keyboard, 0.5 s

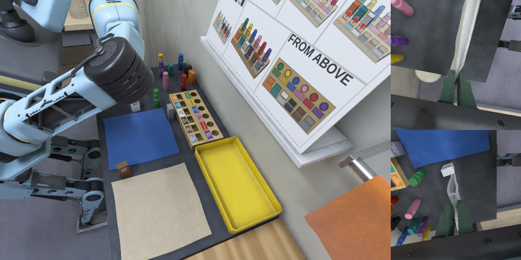R -225 441 653, -5 99 13, -94 0 -35, 8. L -294 443 840, 4 99 -14, -94 -1 -35, 7. Base. Camera 1440, 7 77 64, 100 -9 0

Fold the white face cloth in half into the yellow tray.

R> x1 L> w1 x3 B 5 -63 -0.1
